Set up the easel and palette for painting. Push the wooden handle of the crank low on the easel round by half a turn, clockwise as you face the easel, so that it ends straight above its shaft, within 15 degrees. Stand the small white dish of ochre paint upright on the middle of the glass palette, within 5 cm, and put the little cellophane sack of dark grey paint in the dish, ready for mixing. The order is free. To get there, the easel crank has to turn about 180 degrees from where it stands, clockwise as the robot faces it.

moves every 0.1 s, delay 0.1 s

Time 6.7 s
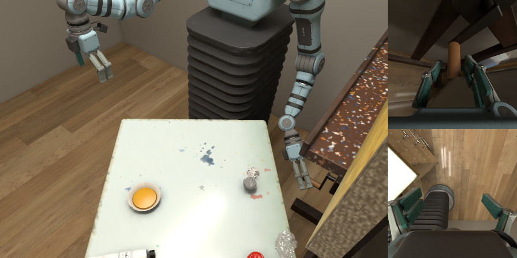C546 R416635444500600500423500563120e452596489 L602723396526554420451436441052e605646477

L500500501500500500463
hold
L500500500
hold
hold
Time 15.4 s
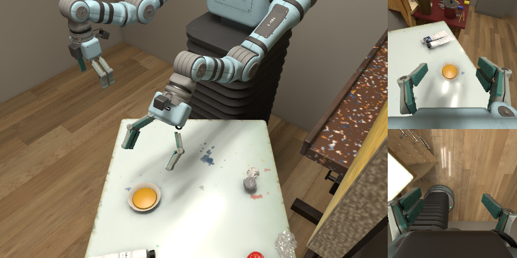C546 R416642444500600500423500563120e452603489 L472631354458564436412488546103e533619432

R500524500e500523500 L500524500e501523501
R501522501e500522500 L500521500e500522500
R500518500e500520500 L500517500e500520500
R500512500e499516499 L500512500e499517499
R500505500 L500505500
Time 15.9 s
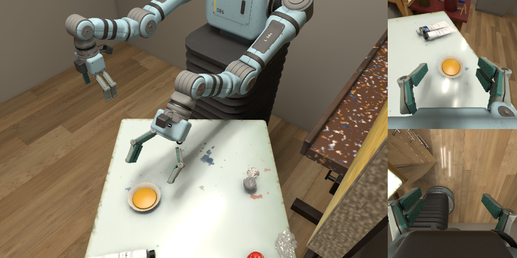C546 R416654444500600500423500563120e452615489 L472643354458564436412488546103e533631432

hold
hold
L501501501
hold
L500502499
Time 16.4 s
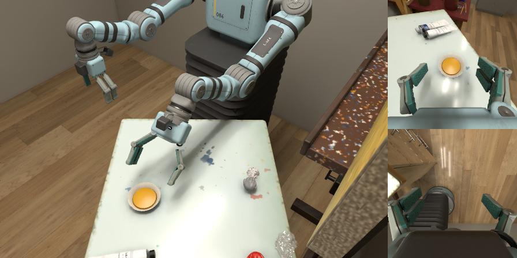C546 R416656444500600500423500563120e452617488 L472645354458564436412488546103e533634432

L498509496
L496516493
L494520490
L493521489499500501500
L494517490
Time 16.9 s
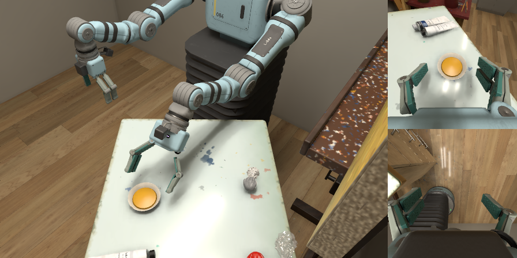C546 R416656444500600500423500563120e452617489 L471650352458564436412488545103e533632430

L495513492
L496509493
L496508494
hold
hold
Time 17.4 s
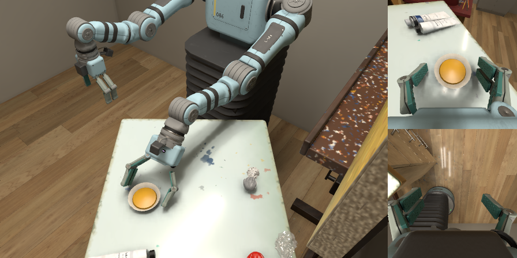C546 R416656444500600500423500563120e452617489 L467659346458563435412488545103e532627428

hold
L500500500500500500470
hold
hold
hold
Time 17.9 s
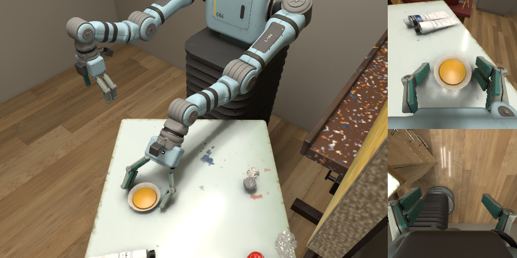C546 R416656444500600500423500563120e452617489 L467659346458563435412488545088e532627428

hold
hold
L501500500500500500491
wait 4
L501491500
L505482500
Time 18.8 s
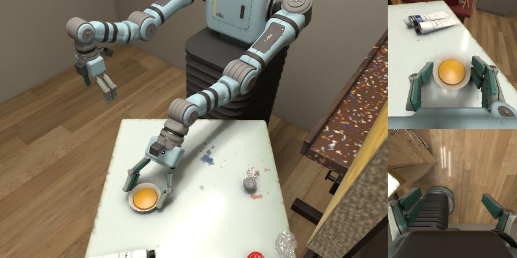C546 R416656444500600500423500563120e452617489 L467659346458563435412488545081e532627428

L517482499500497500500
L530488497500495500500
L540493495500493500500
L545498494500492500500
L546502494500491499500
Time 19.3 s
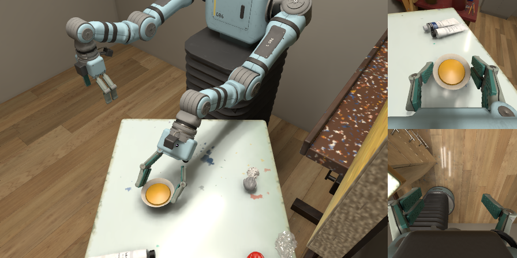C546 R416656444500600500423500563120e452617488 L479652345462563433409488540081e538634428

L541505494500492499500
L530511496500494499500
L516516498
L507515499
L502511500500499500523
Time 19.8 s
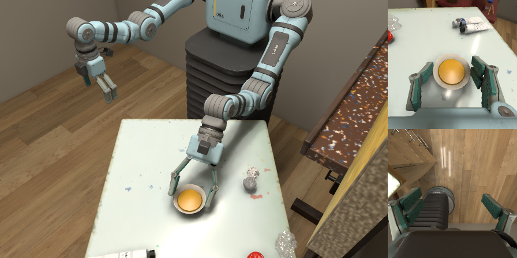C546 R416656444500600500423500563120e452617488 L497656343469563429405488530081e548644428

hold
L500502501
hold
hold
hold
